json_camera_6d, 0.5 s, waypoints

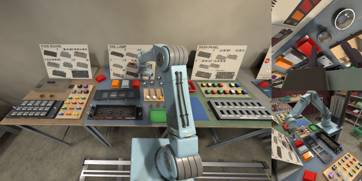R 55 -111 815, 0 66 75, 90 32 -28, 60. Base. Camera 615, 0 -66 -76
{"arm": {"position": [0.055, -0.111, 0.815], "rotation": [0.426, -0.678, 0.599, 0.905, 0.321, -0.280], "gripper": 0.060}, "base": [0.000, 0.000, 0.000]}

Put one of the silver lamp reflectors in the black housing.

{"arm": {"position": [0.059, -0.069, 0.854], "rotation": [0.426, -0.678, 0.599, 0.905, 0.321, -0.280], "gripper": 0.060}, "base": [0.000, 0.000, 0.000]}
